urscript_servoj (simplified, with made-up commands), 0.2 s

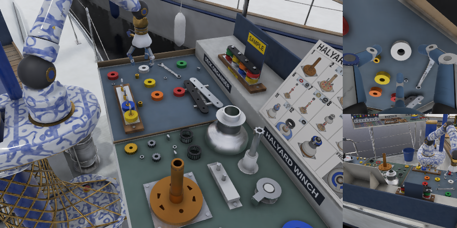R joints -51 42 -29 92 24 53 20, 494 262 914, -1 -1 -100, 99 -10 -1, 82, tips 0 -49 147, 42 24 147, -43 25 146. Torso joints 550. Base. Camera 168 -842 1577, 30 69 -66, 92 -39 1
servoj([-0.8955, 0.7399, -0.5077, 1.6032, 0.4233, 0.9187, 0.3406])
rq_move(108)
set_thumb([0.000, -0.049, 0.147])
set_index([0.042, 0.024, 0.147])
set_middle([-0.043, 0.025, 0.146])
set_torso([0.550])
set_base([0.000, 0.000, 0.0000])

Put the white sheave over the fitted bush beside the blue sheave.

servoj([-0.8927, 0.7451, -0.5035, 1.5952, 0.4261, 0.9147, 0.3380])
rq_move(107)
